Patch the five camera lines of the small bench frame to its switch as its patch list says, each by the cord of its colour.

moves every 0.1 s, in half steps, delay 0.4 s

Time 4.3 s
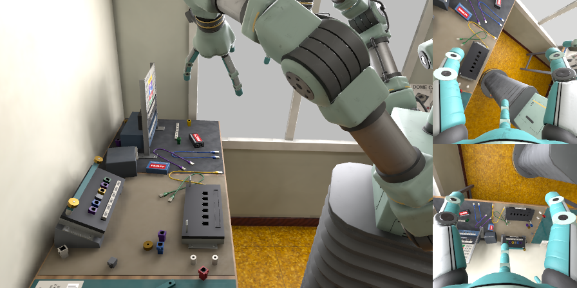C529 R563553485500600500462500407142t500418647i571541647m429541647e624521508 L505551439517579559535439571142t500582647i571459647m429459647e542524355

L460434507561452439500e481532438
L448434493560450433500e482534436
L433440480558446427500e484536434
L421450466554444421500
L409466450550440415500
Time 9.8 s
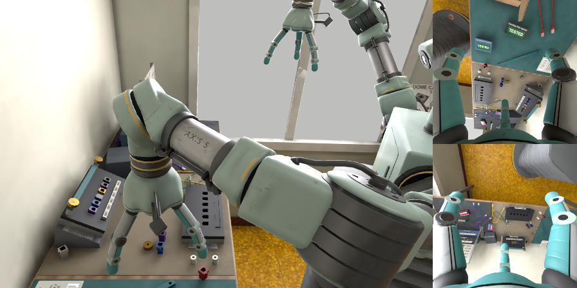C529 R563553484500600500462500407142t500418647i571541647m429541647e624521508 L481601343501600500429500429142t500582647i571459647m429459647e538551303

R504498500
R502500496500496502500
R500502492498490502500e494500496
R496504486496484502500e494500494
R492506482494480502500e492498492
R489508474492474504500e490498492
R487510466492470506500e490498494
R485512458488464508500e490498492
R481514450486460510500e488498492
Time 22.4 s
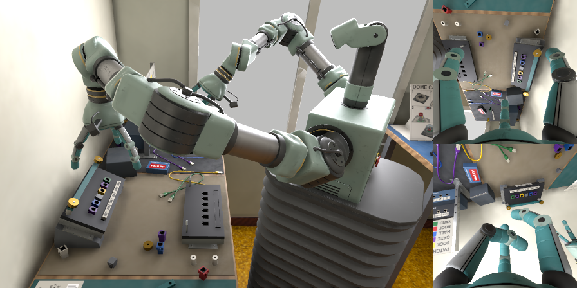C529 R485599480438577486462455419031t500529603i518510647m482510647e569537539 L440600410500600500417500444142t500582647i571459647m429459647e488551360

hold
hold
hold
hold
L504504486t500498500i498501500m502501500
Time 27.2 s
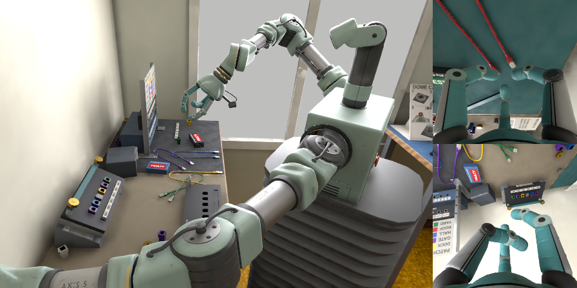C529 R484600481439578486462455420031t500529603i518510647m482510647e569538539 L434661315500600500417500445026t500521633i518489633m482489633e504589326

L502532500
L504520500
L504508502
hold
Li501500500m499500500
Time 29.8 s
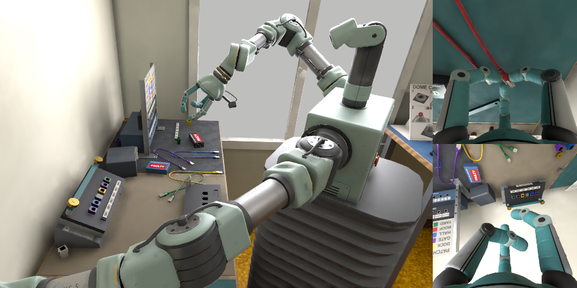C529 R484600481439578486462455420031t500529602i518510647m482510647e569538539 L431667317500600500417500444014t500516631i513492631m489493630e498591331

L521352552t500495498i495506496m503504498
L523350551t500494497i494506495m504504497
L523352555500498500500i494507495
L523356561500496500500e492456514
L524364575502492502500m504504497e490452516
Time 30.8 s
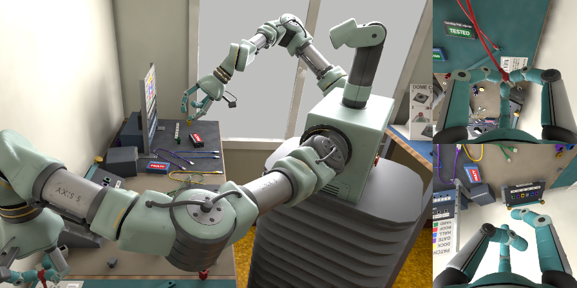C529 R484600481439578486461455420031t500529603i518510647m482510647e569538539 L432618340499600501419500442013t500517631i513493631m489494631e500580330

L527410627512468510500
L525412629512468512500
L527414631512468512500t500495497i497505496m501502499
L527416633512468514500
L527420633512468514500
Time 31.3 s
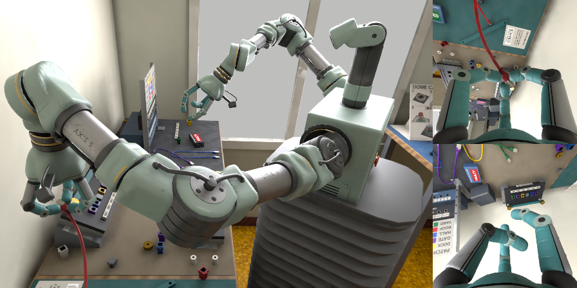C529 R484600481439578486462455420031t500529603i518510647m482510647e569538539 L435598362492599507430499429014t500517632i513493631m489493631e499571333

L527422635510468514500e489428554
L527426637510468516500
L527428639508466516500
L527432641508466518500
L527434641508466518500
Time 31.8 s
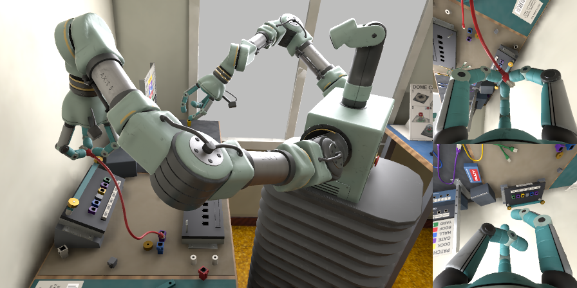C529 R484600481439578486461455420031t500529602i518510647m482510647e569538539 L439583387482598511447500415014t500516632i513493631m488493631e497561339

L527438643506466518500
L527440643506466518500
L529444645506466518500
L527448645504466518500
L527452637504468518500
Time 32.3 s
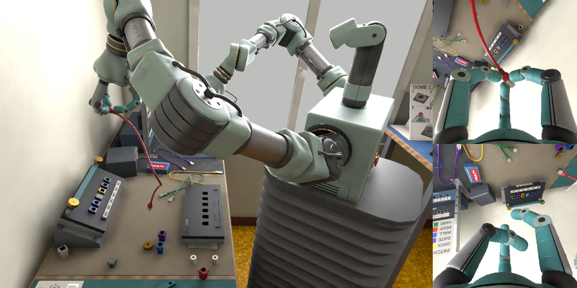C529 R484600481439578486461455420031t500529602i518510647m482510647e568538539 L443570414468594510467499406014t500516632i513493631m488493631e495546352

L525458623502470516500
L520466600502478514500
L516476572502484510500
L511484542502490506500
hold
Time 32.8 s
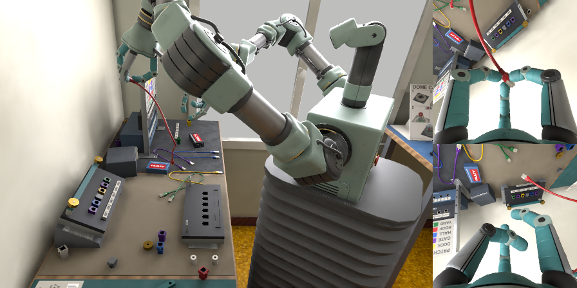C529 R484600481439578486461455420031t500529603i518510647m482510647e568538539 L447560441456590504489500401014t500516632i513493631m488493631e497530374

hold
Li497505497m500503499
hold
hold
hold
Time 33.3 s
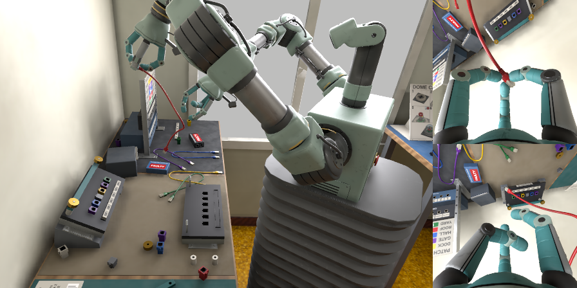C529 R484600481439578486461455420031t500529602i518510647m482510647e568538539 L449556453451587501499500400014t500516632i513493631m488493631e500524388

hold
L504498500
hold
L502498498
hold
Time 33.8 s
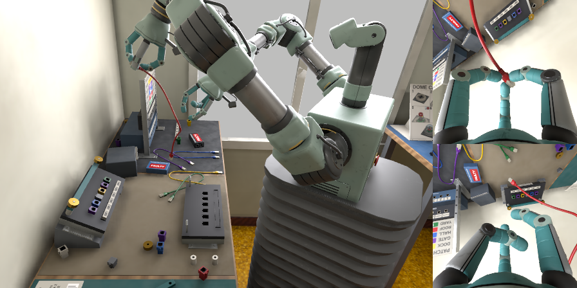C529 R484600481439578486462455420031t500529602i518510647m482510647e568538539 L449556453451587501499501400014t500517632i513493631m488494631e500524388

hold
L504498500
hold
hold
hold
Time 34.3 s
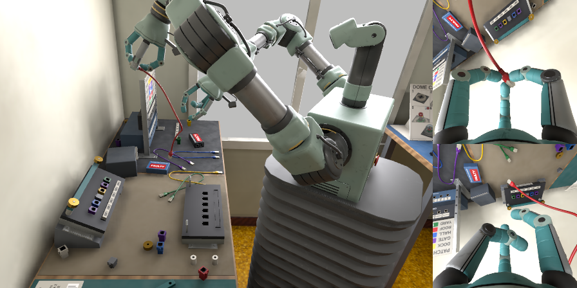C529 R484600481439578486461455420031t500529603i518510647m482510647e568538539 L449556453451587501499501400014t500517632i513493631m488494631e500524388

hold
hold
hold
B502496501
B508487503
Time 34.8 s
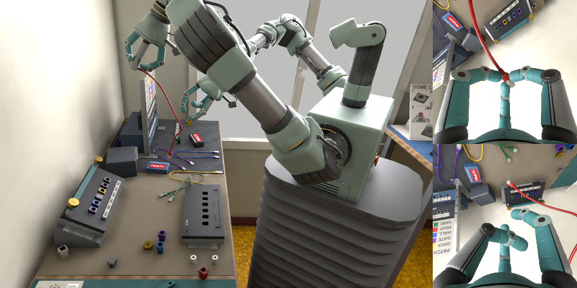C529 R484600481439578486461455420031t500529603i518510647m482510647e568538539 L449556453451587501499501400014t500517632i513493631m488494631e500524388

Lt500494496 B517474506
B526462509
B532453511
R502500514 B535448512
B536447512
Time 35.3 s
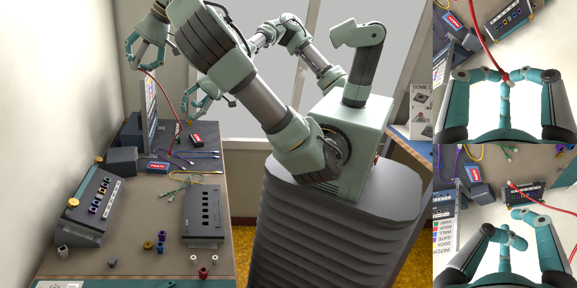C529 R484599482439578486462455419031t500529602i518510647m482510647e568538541 L449556453451587501500501400014t500517632i513493631m488494631e500524390

B534450512
B529457510
B521467508
B513480505
hold
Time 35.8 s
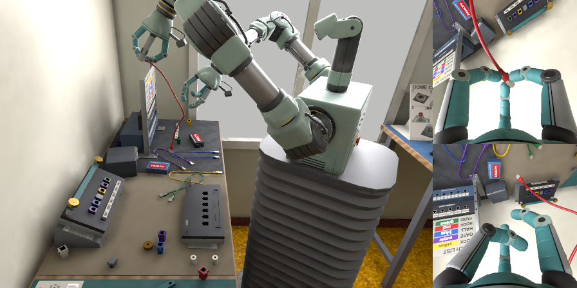C529 R481600510439577483465454418031t500529602i518510647m482510647e564538567 L447557481451587498503500400014t500516631i513493631m488494631e501524414

hold
hold
hold
hold
hold
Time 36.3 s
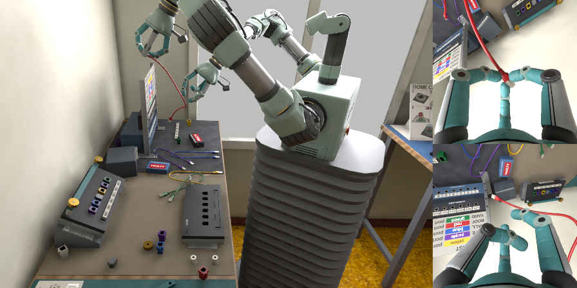C529 R480600521439577481467454417031t500529603i518510647m482510647e560537583 L447556491451587497505500400014t500516631i513493631m488494631e501524427

hold
hold
hold
hold
hold
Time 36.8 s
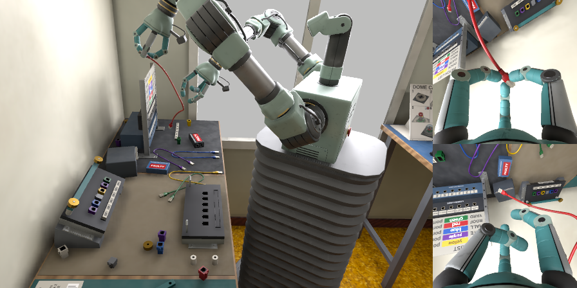C529 R480600520440578482467455417031t500529602i518510647m482510647e560538583 L446557490451587498505500400014t500516631i513493631m488494631e501524428

hold
hold
hold
hold
hold
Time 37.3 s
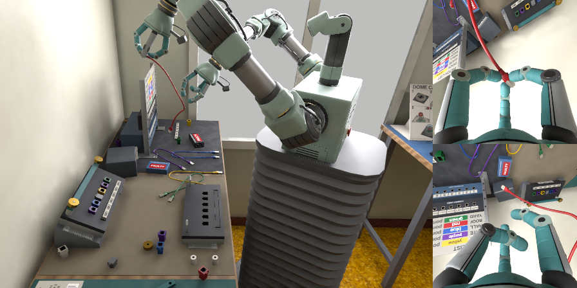C529 R480600520440578482467455417031t500529602i518510647m482510647e560538583 L446556489451587498505501400014t500516631i513493631m488494631e501524428

hold
R502516504
R500536506500498502500
R494562498
R488574482500496502500
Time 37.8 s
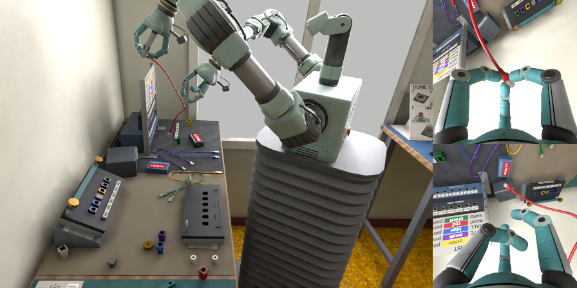C529 R480600520440578482467455417031t500529603i518510647m482510647e560538583 L446556489451587498505500400014t500516631i513493631m488494631e501524428

R479574454
R474562435
R476546429
R481532440
R489518462
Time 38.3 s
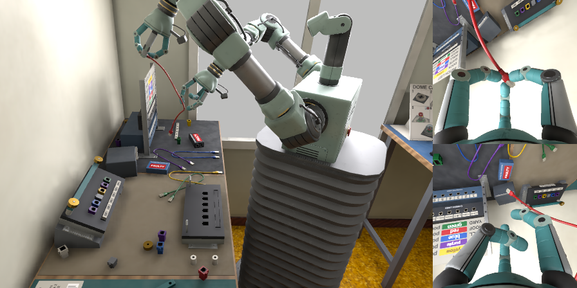C529 R478609519439577481468455417031t500529603i518510647m482510647e557542583 L446556489451587498505500400014t500516631i513493631m488494631e501524428

hold
R502500494
hold
hold
hold
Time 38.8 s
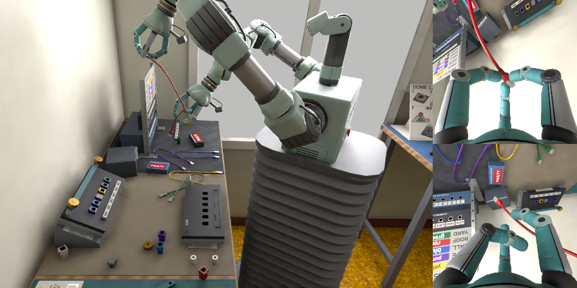C529 R474617508439577481468455417031t500529602i518510647m482510647e547547575 L446557489451587498505501400014t500516631i513493631m488494631e501524428

hold
hold
hold
R496510506
R490524510498500502500
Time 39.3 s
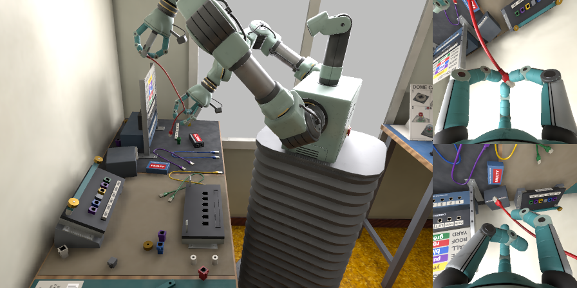C529 R474617508439577481469455417031t500529602i518510647m482510647e547548574 L446556489451587498505501400014t500516631i513493631m488494631e501524428

R480540514
R476548515
R474548513498500502500
R474542507
R478534501
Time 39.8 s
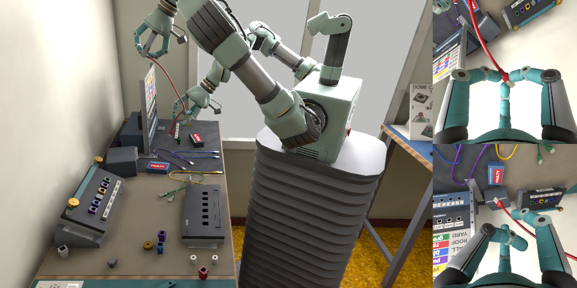C529 R473619508439577481469454417031t500529603i518510647m482510647e546549574 L447556489451587498505501400014t500516631i513493631m488494631e501524428

R482526496
R490516494
R496508496
hold
hold
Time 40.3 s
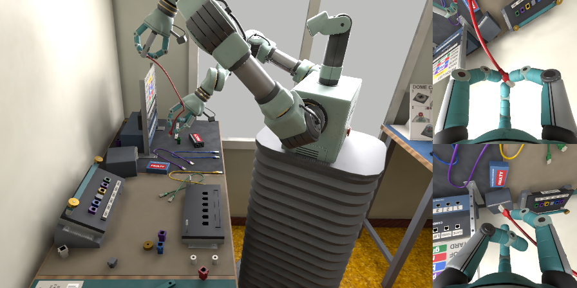C529 R467628510439576480469453417031t500529602i518510647m482510647e543558575 L446557489451587498505500400014t500516631i513493631m488494631e501524428

hold
Ri493496501m508496500
Ri492495500m508495500
Ri491495499m509495499
Ri490494497m510494497
hold
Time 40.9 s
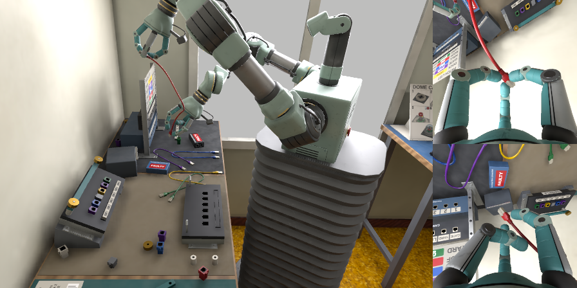C529 R466630509438576480469453417031t500529602i518510647m482510647e541560574 L446556489451587498505501400014t500516631i513493631m488494631e501524428

Ri488494495m512494495
Ri485495493m514495493
Rt500499498i483496490m517496491
Ri481499490m519499490
Rt500499498i480501490m520502490
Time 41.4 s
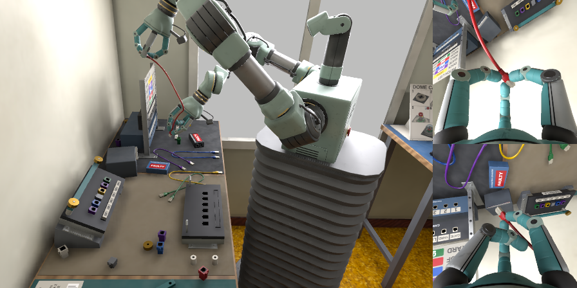C529 R466630509438576480469453417017t500529603i510504647m490504647e541560574 L446556489451587498505501400014t500516631i513493631m488494631e501524428

Ri480502490
hold
hold
hold
R500486508506498500500 L504506502502498498500
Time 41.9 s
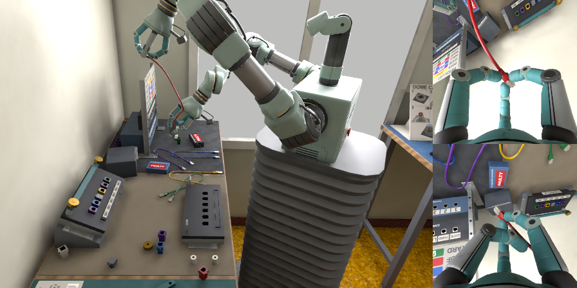C529 R466630509438576480469453417014t500528600i508502646m491502646e541560574 L446556489451587498505501400014t500516631i513493631m488494631e501524428

R498476516514494498500 L506516504506498494500
R495458526526488497500 L506534506512496488500
R493446534536486497500 L506546506516496482500
R491438540544482497500 L506558508519494478500
R489434542546482497500 L506566510521492475500
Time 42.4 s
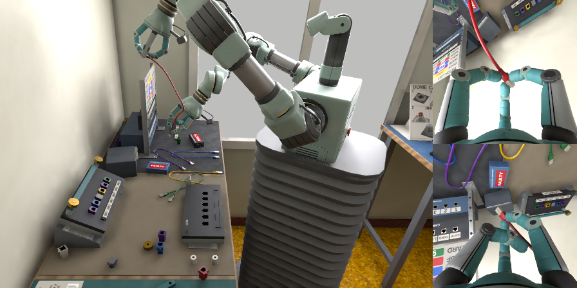C529 R466629510439576480469454417015t500527600i508505647m491504647e541560574 L446557489452587498506501400014t500516631i513493631m488494631e501524428

R489432542548480495500 L508572514523492473500
R491432542548482495500 L508576516525492471500
R491432540548482495500 L508578516525492471500
R491432538548482497500 L508578516525492471500
R491432538548480497500 L508580516525490471500
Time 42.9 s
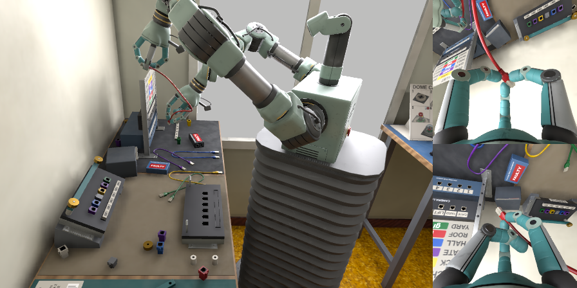C529 R463620517441581494478477405015t500528600i508505647m491505647e543550570 L447567491463593506510511401014t500516631i513493631m488494631e497529425

R491432538548480497500 L508580520525490471500
R491432538548480495500 L509580522525490471500
R491434536548482497500 L509580524525492471500
R491434534548482497500e503476462 L507580524525492471500
R491434534548482497500e503478464 L507580526525492471500
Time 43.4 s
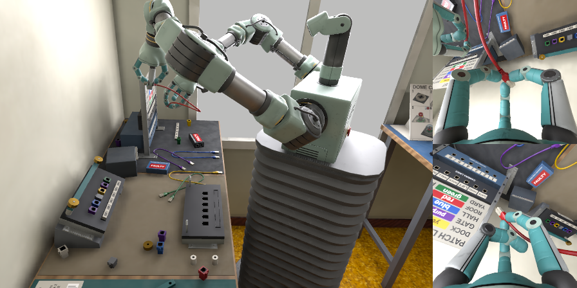C529 R461607525443581512490508401015t500527600i508505647m491505647e545541563 L449583494480596521519524405014t500516631i513493631m488494631e491538420

R491434530548482497500e503480466 L507580528525492471500
R491432530548482497500e501486470 L507580530525492471500
R491432528548482497500e501488472 L509580534525490471500
R491434526548480495500e501490472 L507580538525490471500
R491434524548480495500 L507582540525490471500
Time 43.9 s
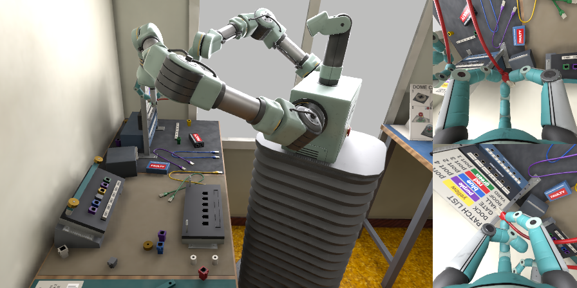C529 R458595532443576530503539408015t500528600i508505647m491505647e547536557 L450599499497593536530535411014t500516631i513493631m488494631e485551416

R493434522548480497500 L507580542525492471500
R492434520548482497500 L507580542525492471500
R492436518548482497500 L507576542525492471500e482572514
R492436518548482497500 L507570538523492475500e484570514
R492436518548482497500 L507560532520492480500e488564512
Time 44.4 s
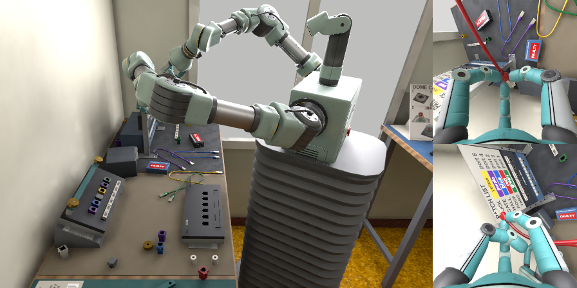C529 R456582537440566545516566426015t500527600i508505647m491505647e548532552 L451615507511585551543542420014t500516631i513493631m488494631e480564415

R494436518546482497500 L507546524516494486500e490560510
R494438518544482497500 L506532518510496490500e492554510
R496446516538484497500 L504516510506498494500
R498456512530488497500 L504506506
R500474508518492500500
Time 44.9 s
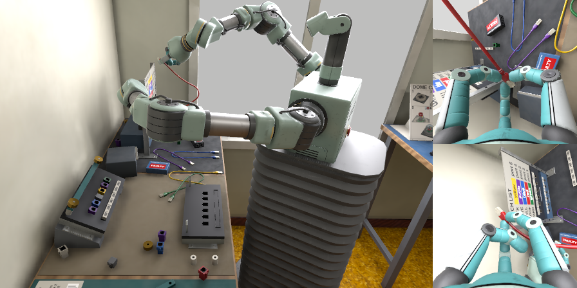C529 R453570541435551556525585453015t500528600i508505647m491505647e550529548 L452629514522574564554545429014t500516631i513493631m488494631e477577417

hold
hold
hold
R504496502500500500500
hold
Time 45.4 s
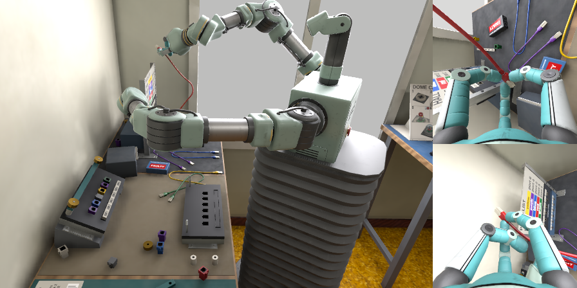C529 R452561544430539560530592475015t500527600i508505647m491505647e551528548 L452632516524570567557545432014t500516631i513493631m488494631e476584417

hold
R504498500 Lt500507502i504498500m496498500
Lt500511506
R504498500 Lt500511507i506496504m494496504
Lt500512505i504497503m496497503
Lt500509503i499500502m500499502
Lt500507501i497502501m502501501
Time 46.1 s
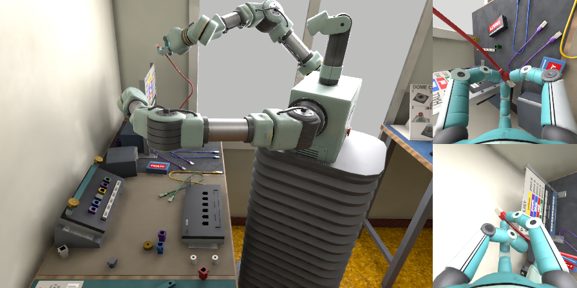C529 R452561544430539560530592476015t500528600i508505647m491505647e551527548 L452632516524570567557545432018t500519632i514493631m486493631e476584417

Lt500506500m503502501
Lt500505499i497501501
Lt500504499i499500501m501501501
Li499500502m500500502
Lt500501499i500500502
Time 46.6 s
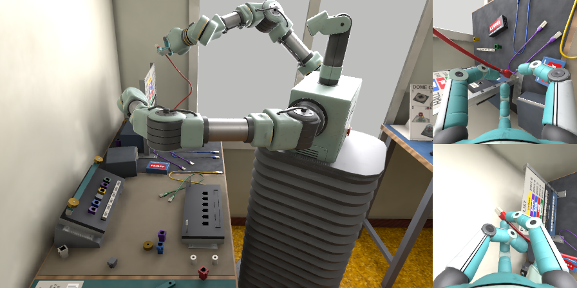C529 R452561544430539560530592475015t500527600i508505647m491505647e551528548 L452632516524570567557545432033t500535639i516491634m484491635e476584417

Lm500499502
Li501499502m499499502
Li502499502m499499502
Li502499502m499499502
Li502499502m499499502
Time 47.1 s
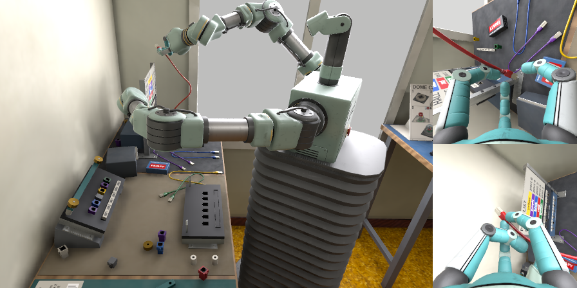C529 R452561544430539560530592475015t500528600i508505647m491505647e551528548 L452632516524570567557545432034t500540638i515491637m484491637e476584417

Li502499502m498499502
L502496500i502499502m498499502
L500486490i502499502m498499502
L495474478500500502500t500501501i502499502m498499502
L495460470498504510500t500502502i502499502m498499502
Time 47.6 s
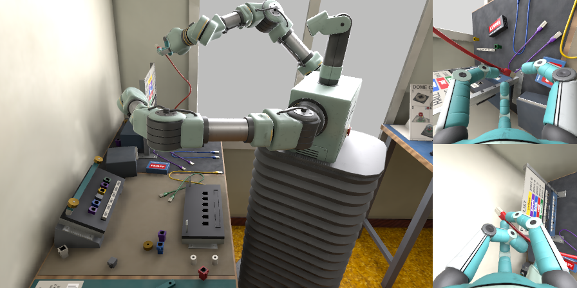C529 R452561544430539560530592475015t500527600i508505647m491505647e551528548 L452632516524570567557545432037t500540637i517490639m483490640e476584417

L499452468496508520500t500503503i502499502m498499502
L507456478495514532500t500504504i502499502m498499502
L514466488493516540500i502499502m498499502
L520476498491518544500t500504503i502499502m498499502
L520480504491518546500t500505503i502499502m498499502
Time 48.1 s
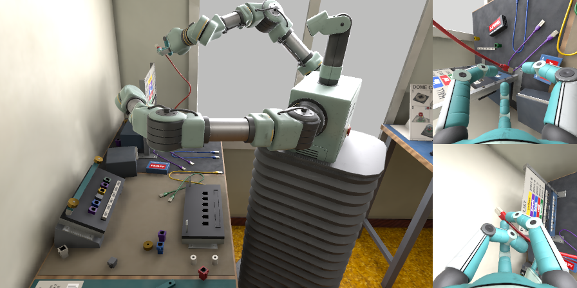C529 R452561544430539560530592475015t500528600i508505647m491505647e551528548 L451629513523571566556546431043t500541639i520488642m480488643e476583415

L520482504491518546500t500505503i502499502
L520484506491518546500t500505502m499499501
L520484506491520546500t500505502e504474502
L520486508491520546500t500504501e504472504
L520488510491520546500
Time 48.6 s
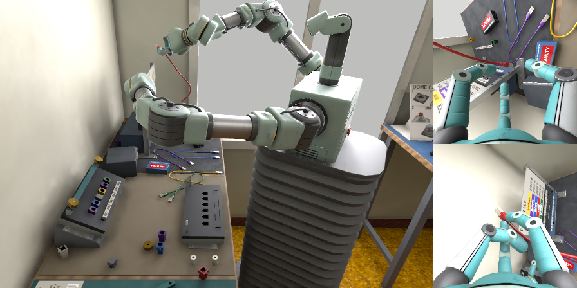C529 R452561544430539560530592475015t500527600i508505647m491505647e551528548 L453624511510579561534555424052t500548644i523487646m476486646e478577412

L520492510491518546500
L518494512491518546500
L518494512491518546500
L518496512491520546500
L518496512491520546500
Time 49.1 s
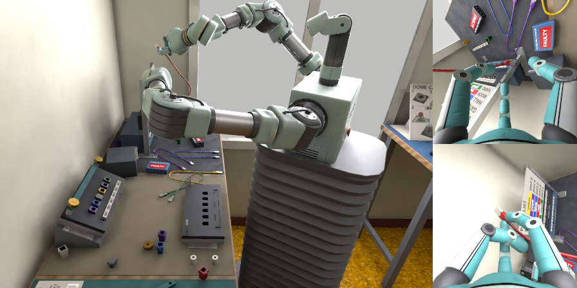C529 R452561544430539560530592476015t500528600i508505647m491505647e551528548 L456622512493583556507556418058t500554647i524486647m476486647e479572411

L516496510493516540500
L512496510495514532500
L508496506497508522500
L506496504
hold
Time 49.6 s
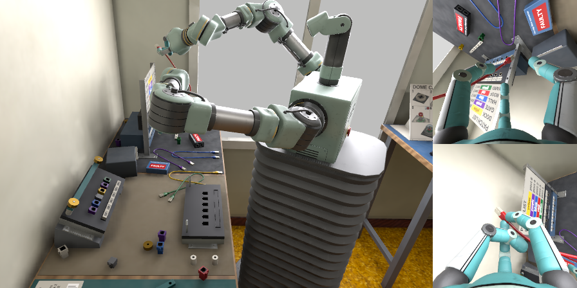C529 R452561544430539560530592475015t500527600i508505647m491505647e551528548 L458621514474581553479549415058t500554647i524486647m476486647e479569412

hold
hold
Lt500493500
Lt500491501
Lt500495502
